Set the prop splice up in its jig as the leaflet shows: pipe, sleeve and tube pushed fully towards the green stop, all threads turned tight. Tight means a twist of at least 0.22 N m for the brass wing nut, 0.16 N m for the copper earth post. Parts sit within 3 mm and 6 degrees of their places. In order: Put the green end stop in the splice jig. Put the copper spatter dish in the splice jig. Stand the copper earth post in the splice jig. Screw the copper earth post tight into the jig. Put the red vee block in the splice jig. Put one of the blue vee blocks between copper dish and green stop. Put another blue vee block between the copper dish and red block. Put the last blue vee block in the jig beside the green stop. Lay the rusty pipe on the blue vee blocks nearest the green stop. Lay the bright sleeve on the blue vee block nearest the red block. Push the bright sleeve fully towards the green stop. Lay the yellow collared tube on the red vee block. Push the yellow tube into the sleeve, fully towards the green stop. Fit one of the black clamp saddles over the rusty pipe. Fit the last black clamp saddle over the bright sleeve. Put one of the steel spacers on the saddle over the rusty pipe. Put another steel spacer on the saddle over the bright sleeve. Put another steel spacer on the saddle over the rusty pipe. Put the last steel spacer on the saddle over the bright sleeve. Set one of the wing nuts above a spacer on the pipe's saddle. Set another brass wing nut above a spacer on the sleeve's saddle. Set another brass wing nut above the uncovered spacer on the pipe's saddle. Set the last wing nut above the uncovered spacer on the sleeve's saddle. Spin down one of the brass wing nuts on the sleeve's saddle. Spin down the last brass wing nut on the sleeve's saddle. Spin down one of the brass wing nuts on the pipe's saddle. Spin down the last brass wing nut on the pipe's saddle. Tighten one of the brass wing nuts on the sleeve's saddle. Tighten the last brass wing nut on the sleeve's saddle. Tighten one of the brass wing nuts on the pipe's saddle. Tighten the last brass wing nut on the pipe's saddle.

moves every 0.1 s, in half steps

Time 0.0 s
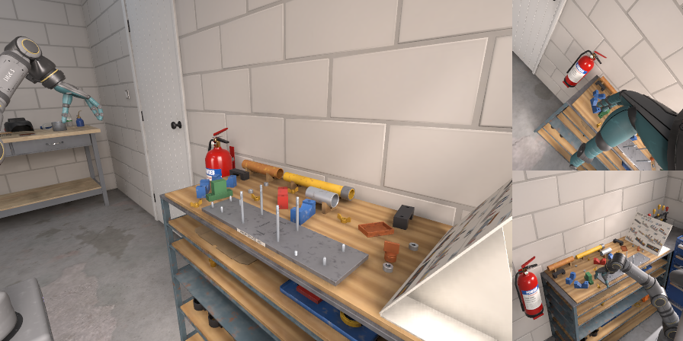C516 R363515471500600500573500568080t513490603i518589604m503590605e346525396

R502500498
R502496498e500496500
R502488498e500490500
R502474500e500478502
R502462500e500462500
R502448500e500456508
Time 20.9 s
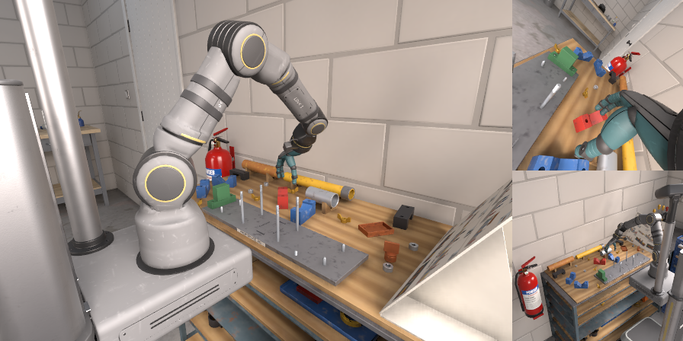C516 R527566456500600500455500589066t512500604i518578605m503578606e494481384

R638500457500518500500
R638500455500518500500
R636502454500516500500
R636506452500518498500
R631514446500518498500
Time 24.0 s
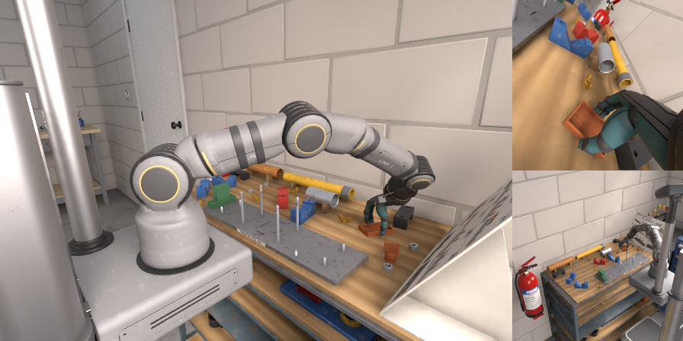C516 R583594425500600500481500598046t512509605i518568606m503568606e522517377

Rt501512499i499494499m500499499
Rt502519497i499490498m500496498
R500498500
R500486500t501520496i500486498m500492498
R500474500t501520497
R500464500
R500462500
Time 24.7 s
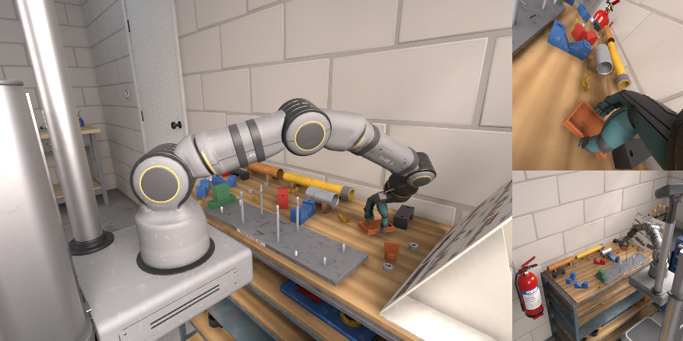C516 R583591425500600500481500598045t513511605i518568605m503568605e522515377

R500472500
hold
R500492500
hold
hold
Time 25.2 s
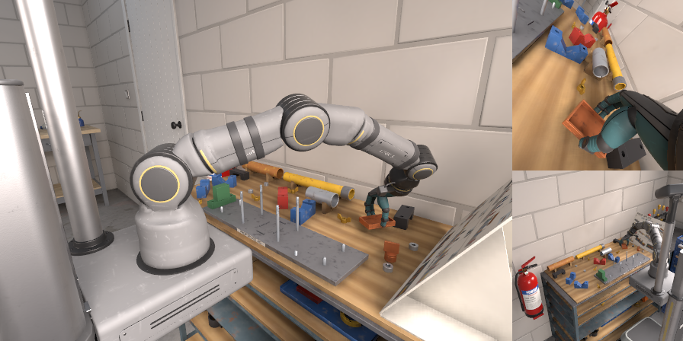C516 R583588425500600500481500598045t513511605i518568605m503568605e521513377

hold
hold
hold
R498500500
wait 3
R500480500
R496460502500498500500
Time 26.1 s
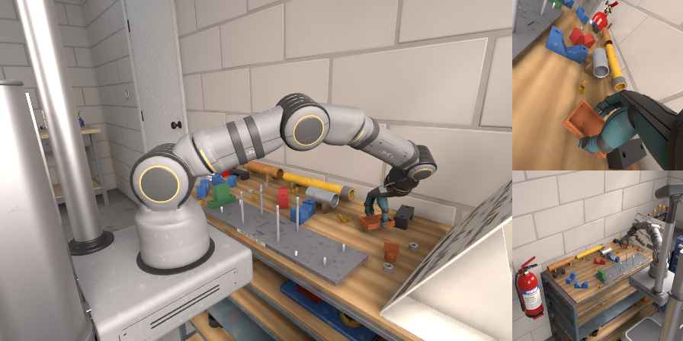C516 R583588425500600500481500598045t513511605i518568605m503568605e521513377

R482432507500494500500
R459416514500490500500
R429426527500484500500
R400446535500480502500
R382472542500476502500e445420509
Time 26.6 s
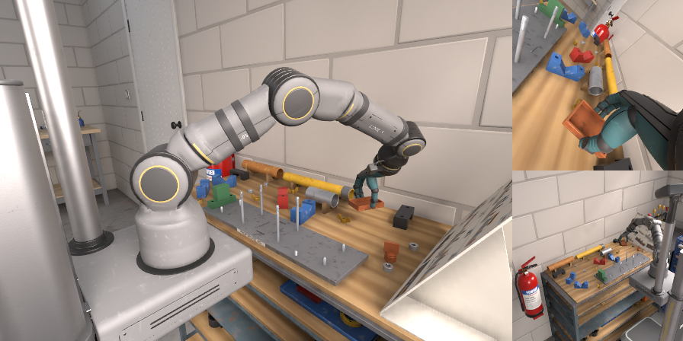C516 R573574428500600500474500597045t512510605i518568605m503568605e515500377

R372486546500476502500e445430511
R370494546498476502500
R370498546498474502500
R370498544498474502500
R370500542500474502500
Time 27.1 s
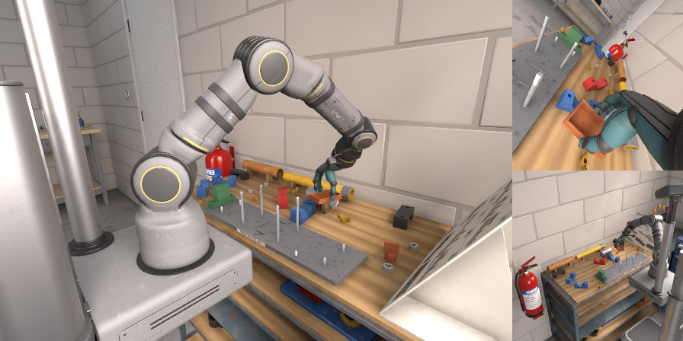C516 R547573438500600499457501590045t512510605i518568605m503568605e504487379

R369508526500474502500
R370518504500474502500
R377530472500474502500
R386538449500474502500
R401544435498476502500
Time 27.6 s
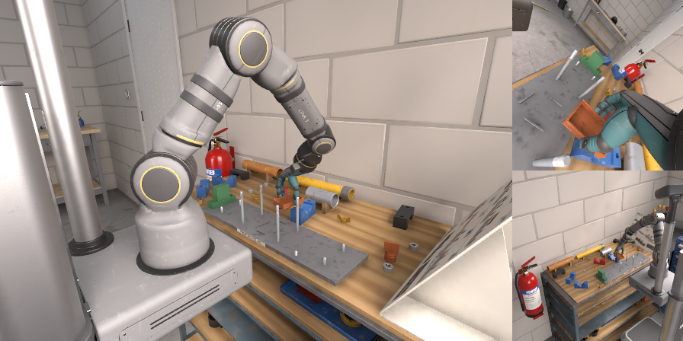C516 R520577438500600499441500581045t512511605i518568605m503568605e495480378

R417548434498480502500
R444548451500486502500
R467544468500492502500
R489530487
R496516496
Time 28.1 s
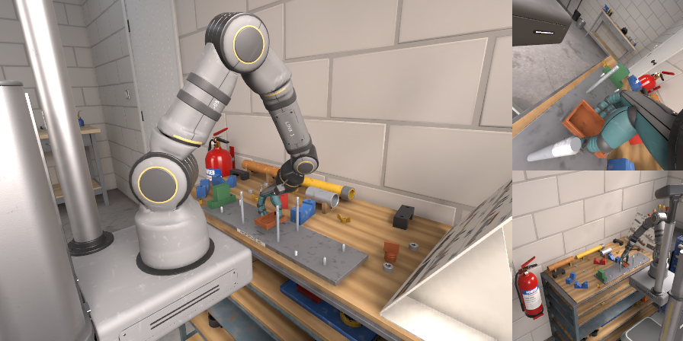C516 R509587428499600499434500575045t512510605i518568605m503568605e495480375

hold
hold
hold
R504500498
R506502498498498500500
R506504498
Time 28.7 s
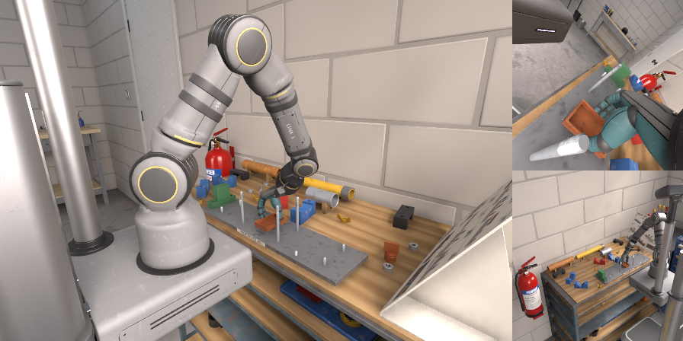C516 R509588428499600498434500575045t512510605i518568605m503568605e496480376

R504504500
R500504500500500500500
R500504500
R500504500
R500506500t501520496m501493499
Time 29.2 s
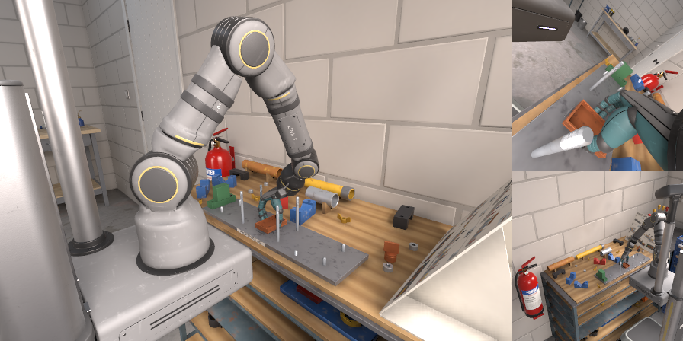C516 R509589428499600498433501574045t512510605i518568605m503568605e497481376

R500506500
R500506500
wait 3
R502500500t501515498i499490499m500495500
Rt500505500i500497500m500498500
Rt500499500i500501500m500501500
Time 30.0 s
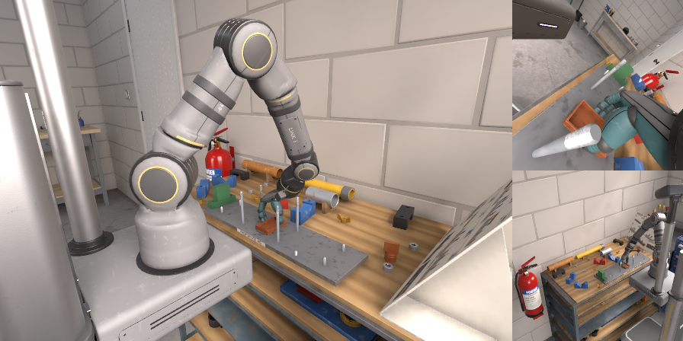C516 R509590428499600498433501574047t512509604i518569605m504569605e498482376

Rt500499500i500501500m500501500
Rt500498500i500502500m500502500
Rt500498500i500502500m500502500
Rt500495500i500504500m500505500
Rt500497500m500503500
Ri499502500
hold
Rm499500500
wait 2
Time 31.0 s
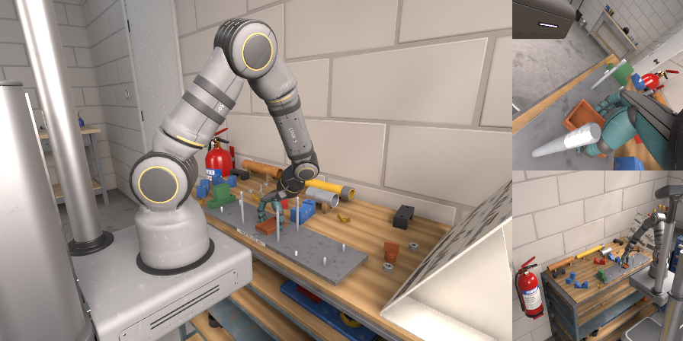C516 R509590428499600498433501574056t512505604i518573605m503574605e498482376

hold
R500496500t500503500i500498500m500497500
R500482500t500509500i500492500m500492500
R500462498500502500500t500512500i500488500m500488500
R506432492500508500500t500512500i500488500m500488500
R515414479500516500500t501503500i500498500m500498500
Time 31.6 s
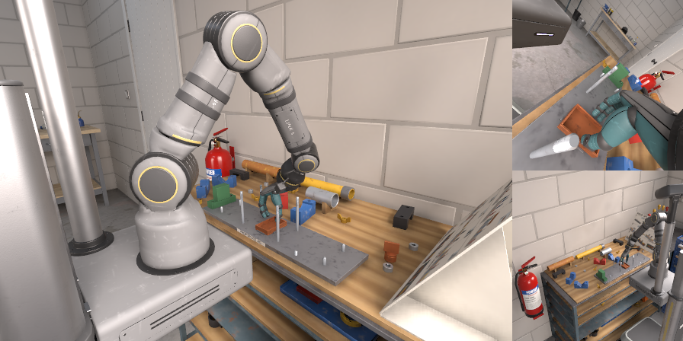C516 R510583428499600498435501576032t512517605i518561605m503562606e494479375

R536428450500530500500t501508499i500495499m500497499
R558458421500542500500t501500500i500497500m500497500
R577484398502552500500t500503500i500495500m500495500
R587496392502558500500t500499500i501500500m501500500
R595498396500560498500t500509499i500495499m500498499
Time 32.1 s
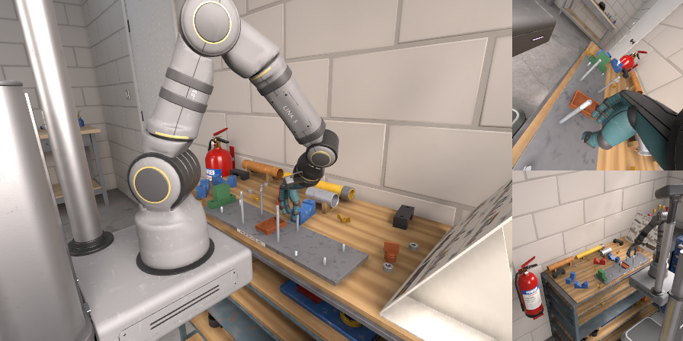C516 R523576411499600500463500593027t513519604i518558605m504559605e484474370

R603500407500562498500t500501500i500499500m500498500
R614500423500562498500t500503500i500498500m500498500
R625500438500562500500t500508498i500494499m500496499
R632500456500560500500t500502500i500499500m500499500
R638500469498560498500t500498500i500501500
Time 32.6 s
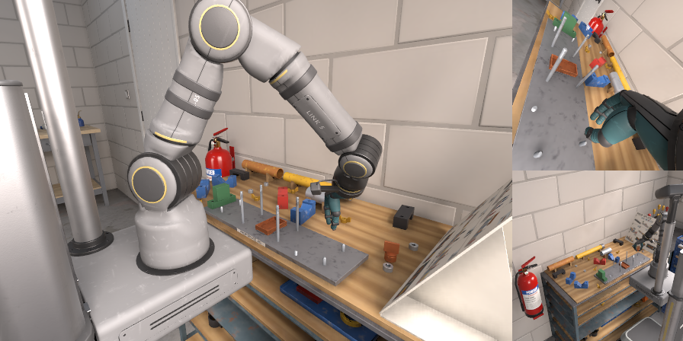C516 R547576396499600500506500600016t513526603i518554605m503556605e490477364

R639500479498558498500
R639500483500558498500
R633502484500556498500
R621510486500550496500
R587522490500536496500
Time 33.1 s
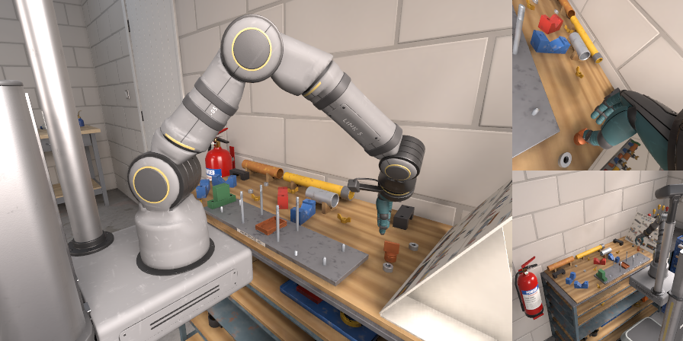C516 R574577392499600500544500590021t513522604i518556605m503556605e501484364

R552532496500522498500
R522526501
hold
R502504502
hold
hold
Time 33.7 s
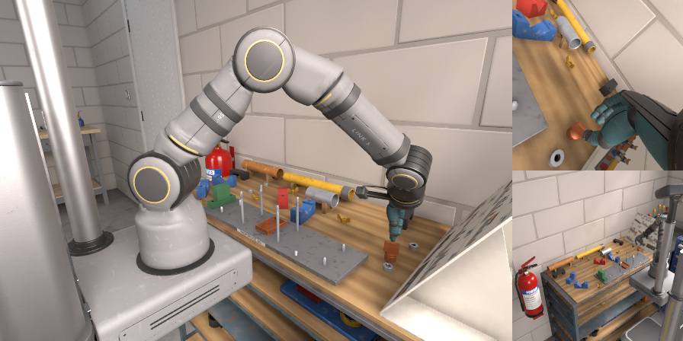C516 R578581392500600500550500587021t513522604i518556605m503556605e505488363

R500510500
R498520500
R498532500
R500538502500500498500
R500536502
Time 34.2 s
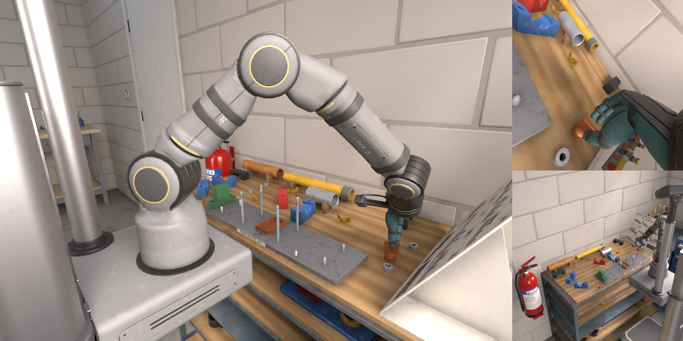C516 R578586392500600500550500587021t513522604i518556605m503556605e507490363

R500530502
hold
R500508500
hold
Rt500501500i500499500m500497500
Rt500504500i500496500m500495500
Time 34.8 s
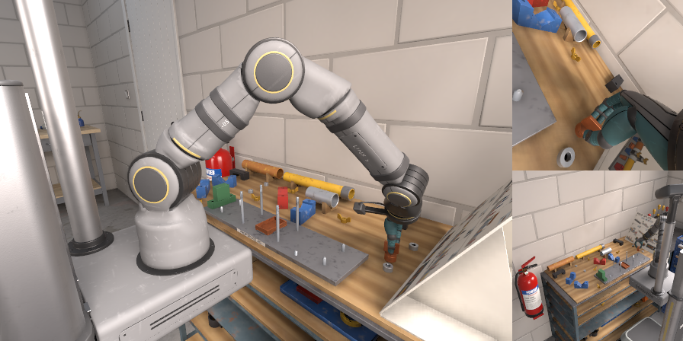C516 R578589392501600500550499587021t513522604i518556605m503556605e508491362

hold
Ri500496500m500495500
Rt500503500i500496500m500495500
Ri500496500m500495500
Rt500503500i500496500m500495500
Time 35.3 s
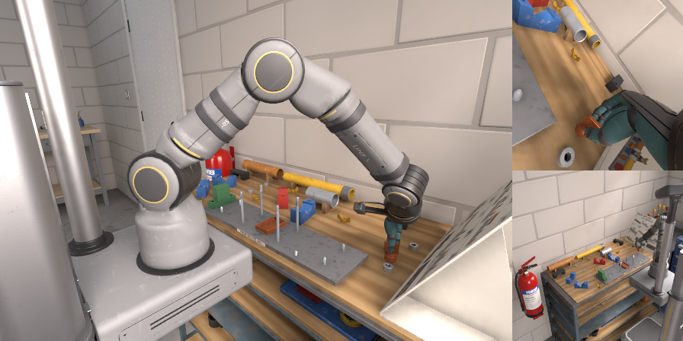C516 R578589392501600500550499587009t513527604i518550605m503548605e508491362

Rt500503500i500496500m500495500
Ri500496501m500495500
Rt499503500i500496500m500500499
Rt499499500i500495499m500499499
Rt500506498i499496497m500497498
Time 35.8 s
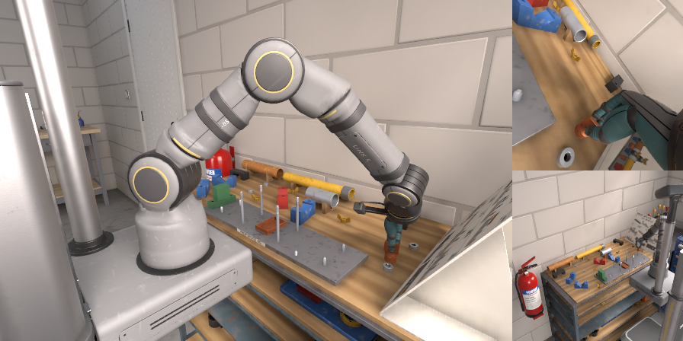C516 R578589392501600500550499587004t513529604i518545606m503545605e508491362

Rt501513495i499492496m500494497
Rt502519493i499491496m501493497
R500498500
R500486500i499490496
R500474500t502516494m500493497
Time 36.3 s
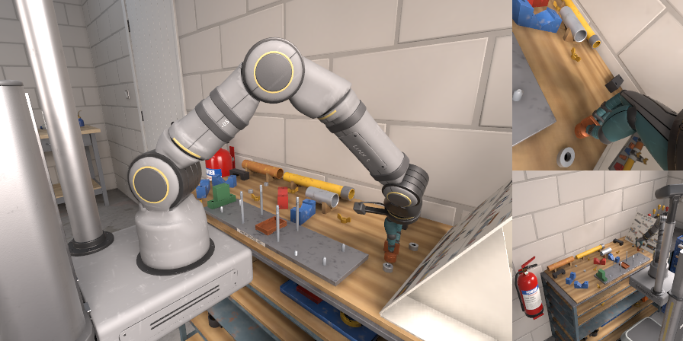C516 R578589392501600500550499587001t513531604i518545605m504544605e508491362

R500464500
R500464500
R500474502
R500484502
hold
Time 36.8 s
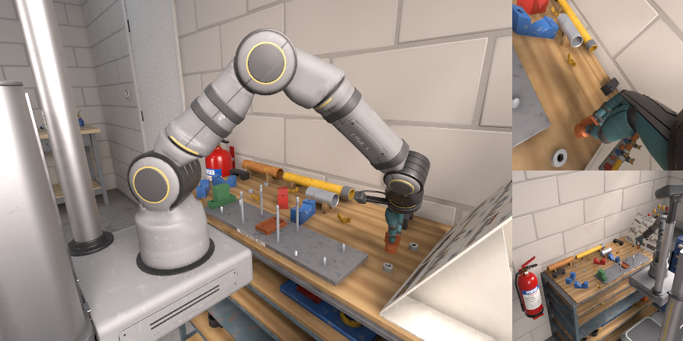C516 R578583392501600500550499587001t514531604i517545605m504543605e506488363

hold
hold
R502488500
R500472500
R500450500
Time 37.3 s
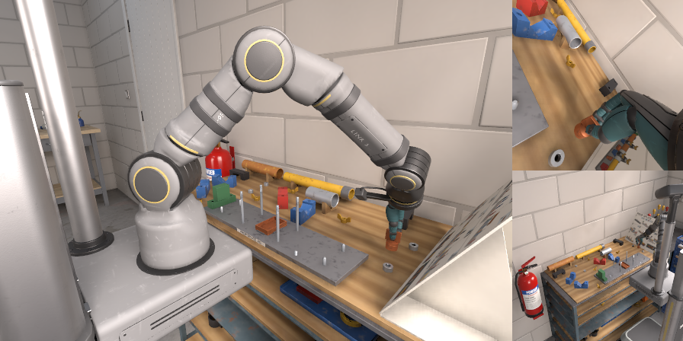C516 R578580392501600500550499587001t514531604i517545605m504543605e505488363

R500432500
R500420500
R500420500
R500432500
R500450502
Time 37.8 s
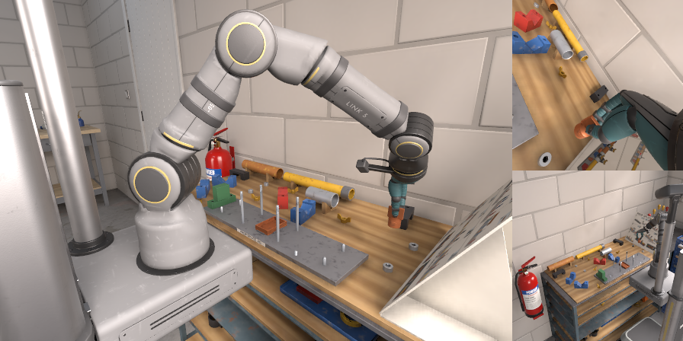C516 R578565392501600500550499587001t514531604i517545605m504543605e499482365

R500470502
hold
hold
hold
hold
Rt500516494i500490496m500493496 B500503500
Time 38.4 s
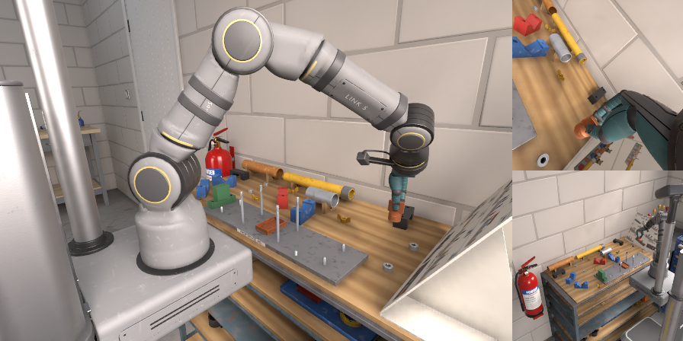C516 R578563392501600500550499587001t514531604i517545605m504543605e497481365

B500512500
B500526500
B500540500
R496498506498500500500 B500551500
B500559499
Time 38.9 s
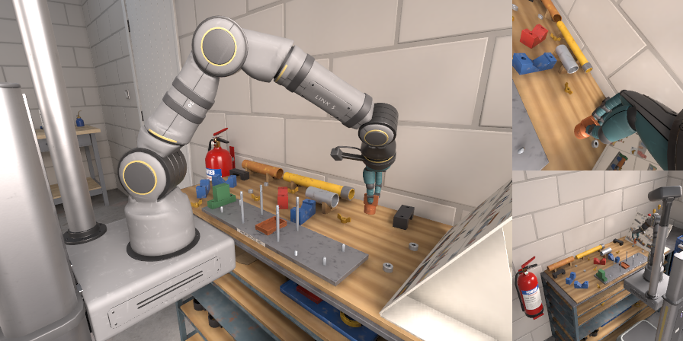C516 R568563403501600500550499587001t513531604i518545605m503543605e488481377

B500564499
B499567500
B499566500
B500561500
B500553499
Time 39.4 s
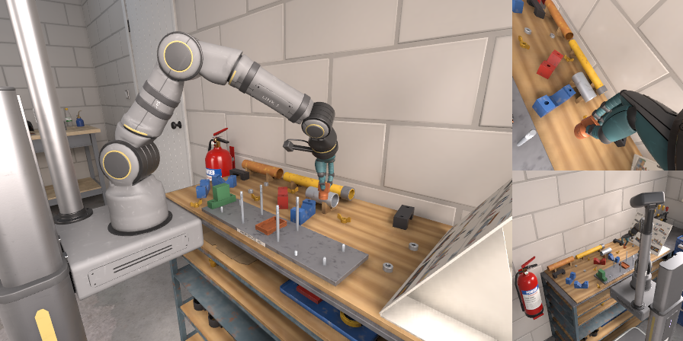C516 R544563429501600500550500587001t513531604i518545605m503543605e466481401

B500543500
B500531500
B500517500
R504500496
hold
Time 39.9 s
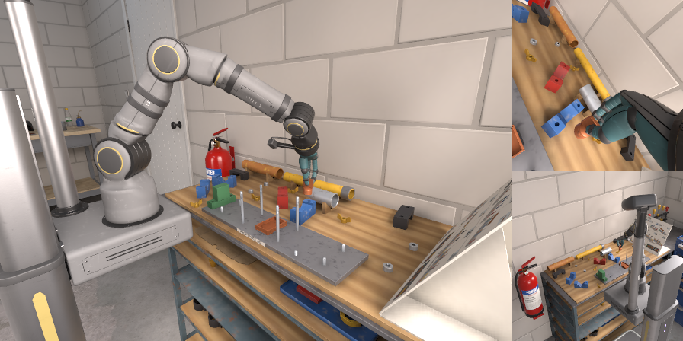C516 R537563437501600499550500587001t513531604i518545605m503543605e457481411

hold
hold
R500498498t501517493i499492496
R503498480500494500500
R506500458500488500500
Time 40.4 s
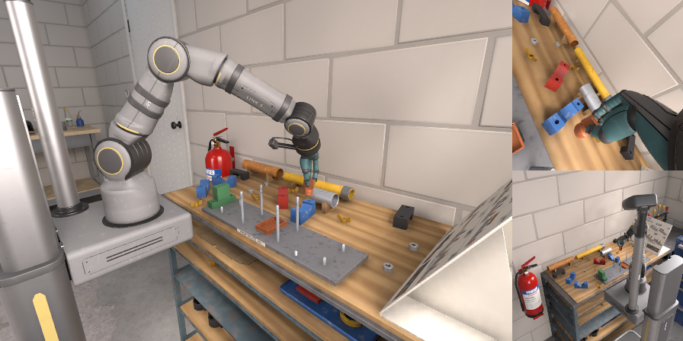C516 R537563436501600500549500587001t513531604i518545605m503543605e457481411

R510500424500478498500
R509502394500468498500
R500510372502460498500
R482522365502456498500m501492495
R458538374502456498500
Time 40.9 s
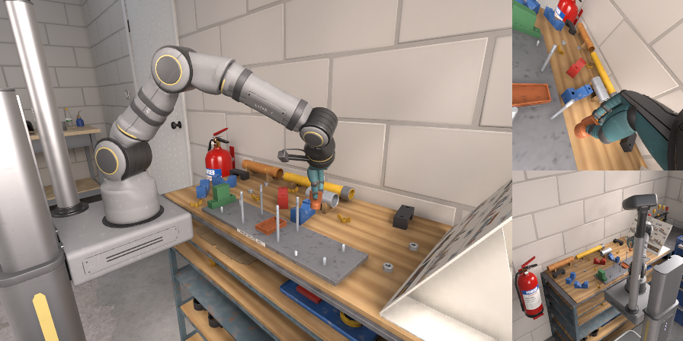C516 R537565413502600501526499597000t513531604i518545605m502543605e462487402

R435550387502458498500
R422560404500462498500
R422564420500466498500
R440562447500476500500
R463554470500484500500
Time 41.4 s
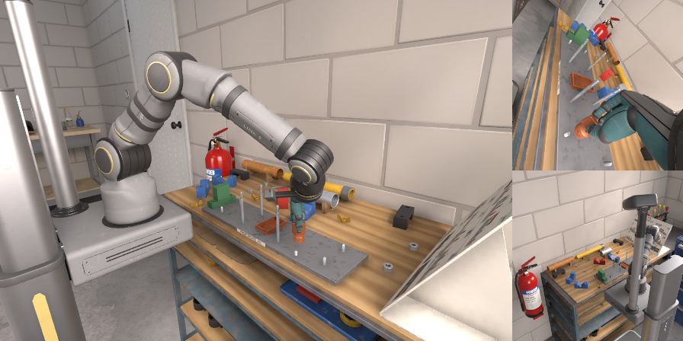C516 R523578395503600502502498600000t513531604i518545605m502543605e462491392

R484536489
hold
hold
hold
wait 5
R502500502500500504500
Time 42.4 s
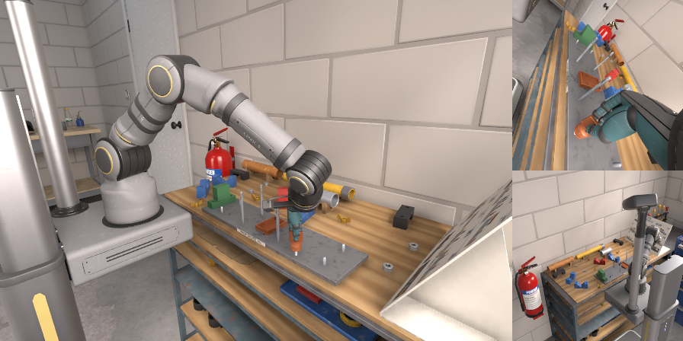C516 R522581394503600502499498600000t513531604i518545605m502543605e463492391

R504502502498500506500t499516493
R504504502498500506500
R502504502
R500506502
R500506502
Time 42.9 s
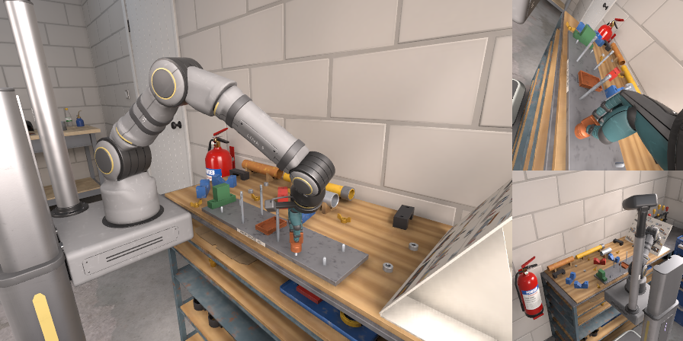C516 R522582394500600501499499600000t513531603i518545605m502543605e464493391

R500508500
R500508500
R500508500
R500508502500502500500
R500504502500516500500
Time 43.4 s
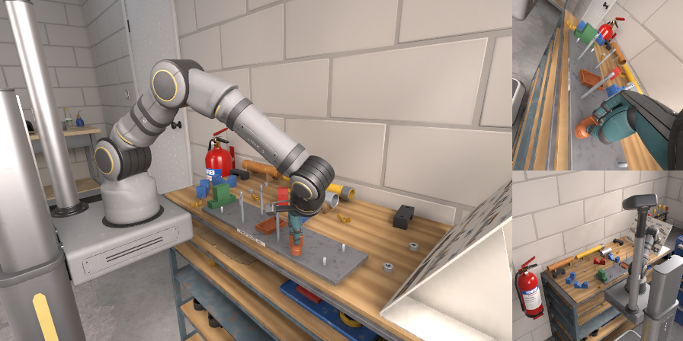C516 R522584394500600501500499600001t513531604i518545605m502543604e464494391

R500502502500532500500m502491495
R502500502500556500500
R502500502500574500500
R502500502500586500500i499493498m500492496
R502500502500588502500
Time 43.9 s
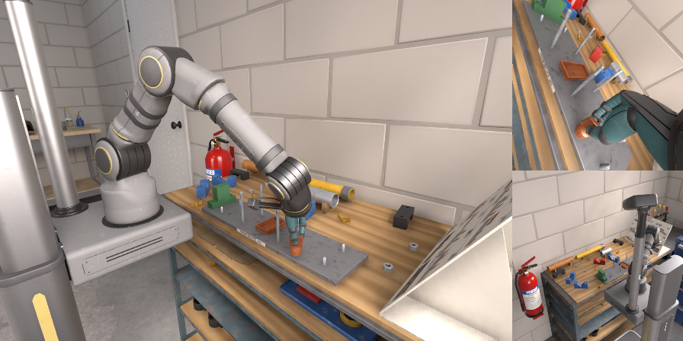C516 R522584394501600501543499590001t512530604i518544605m503543605e459488392

R502500500500576502500
R502500500500558500500
R502500500500536500500t502518493i499494497m502491495
hold
hold
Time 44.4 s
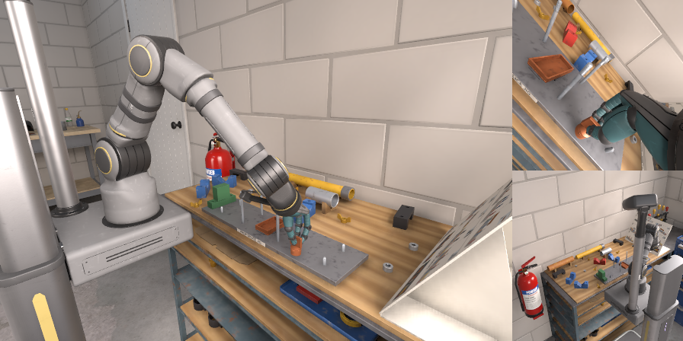C516 R523584394501600501571499571001t512530604i518544605m503543605e454483394

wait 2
Rt501509497i500497499m501495498
Rt499500500i500499500m500499500
Rt500499500i500501500m500501500
Rt500499500i500502500m500502500
Rt500499500i500503500m500503500
Rt500498500i500503500m500503500
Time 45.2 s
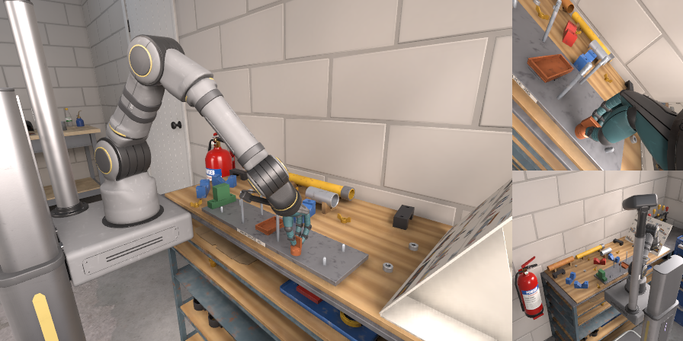C516 R523584394501600501571499571005t512528604i518546605m503545605e454483394

hold
hold
Ri500503500m500504500
Rt500501500
hold
hold
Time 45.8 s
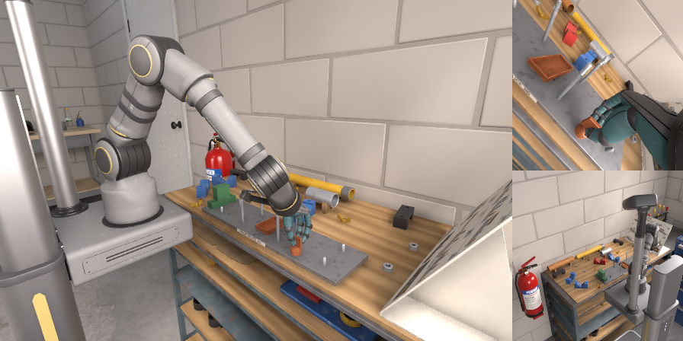C516 R523584394501600501571499571011t512527604i518551605m503551605e454483394

R500492502
R500480502i500501500
R502460502502500498500
R504440500508502496500
R510442500518504491500
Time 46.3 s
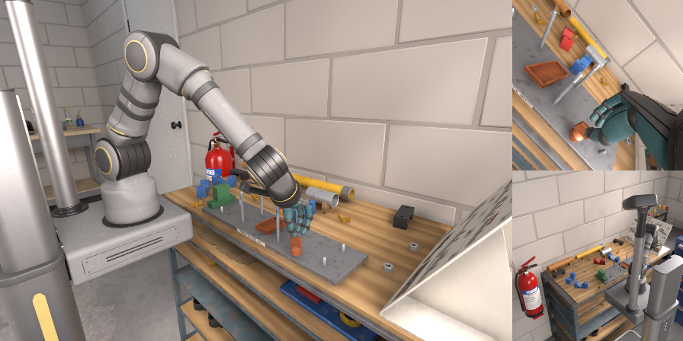C516 R523579394502600502571497571012t512527604i518551605m503551605e452481396

R518462501531508483500
R522492503535510480500
R518516501531510481500
R512524501521506487500
hold
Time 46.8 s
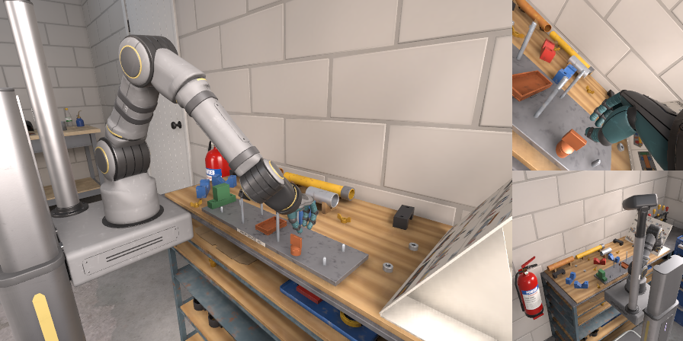C516 R526577395514596522573475564011t512527604i518552605m503551605e452484390

R502508500504502496500
hold
hold
hold
Rt501500500
Rt512503500i500510502m500505502
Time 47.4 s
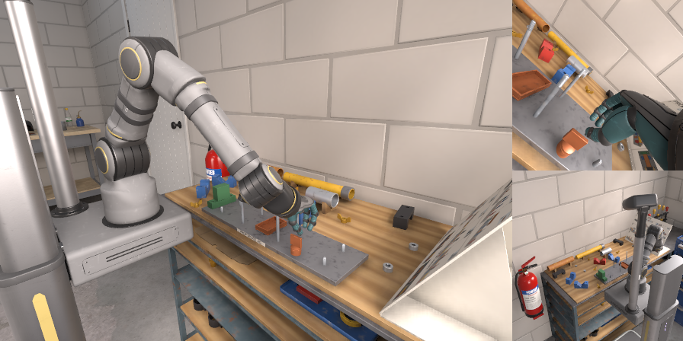C516 R527577395515596523573473563012t513527604i518552605m503551605e452485389

Rt532518493i502533499m500518505
Rt541533481i503553489m500553498
Rt531545468i504556476m501563487
Rt505547462i502534481m501551481
Rt496531473i501516487m501530480
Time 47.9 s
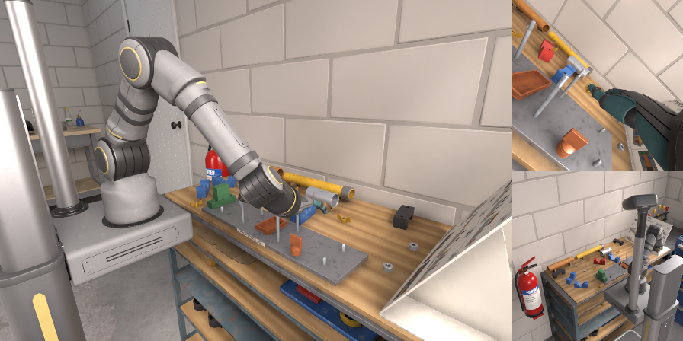C516 R527577395515596523573473563027t556577570i522614587m503618596e452485389

Rt492516486i501506494m500509493
Rt495503498i498495505m500497502
Rt496490508i493468520m499463516
Rt490477512i493439523m500426502
Rt482465508i495435513m502423471
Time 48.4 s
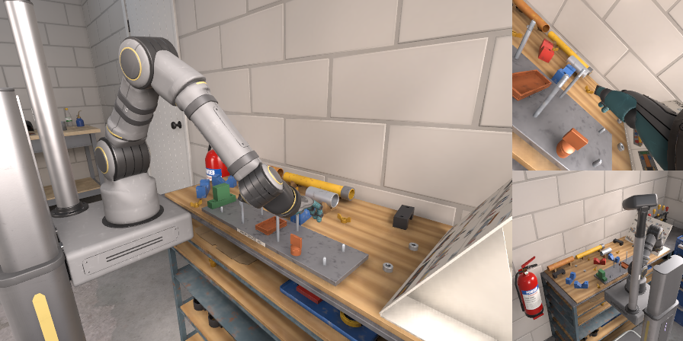C516 R527577395515596523573473563000t543572573i515577607m503569603e452485389

Rt473463498i499451501m502449458
Rt480473495i500476497
Rt486483495i500491498
Rt495494498i500496499m500500496
R500502502t498498499i500497499
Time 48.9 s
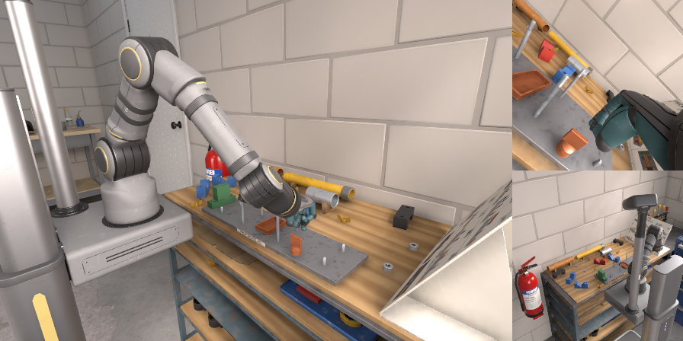C516 R527577395515596523573473563000t520539569i514542605m505537563e452485389

R500512502t499499499i500498499
R500522502t499499499
R502530500t499499499
R502530500t499500499
hold
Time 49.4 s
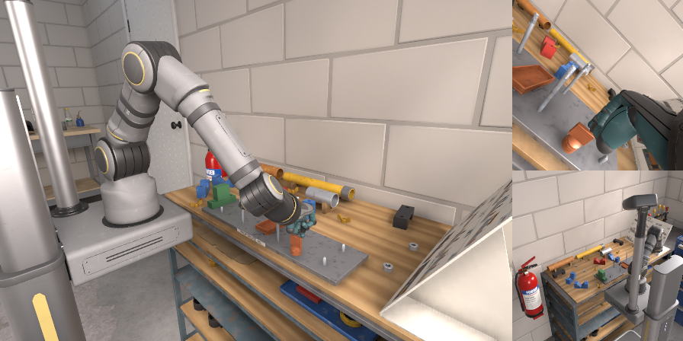C516 R527582395515596523573473563000t518537568i515538604m505537563e454487387

R500510502
Ri500501501
R500502502
hold
Ri500501500
hold
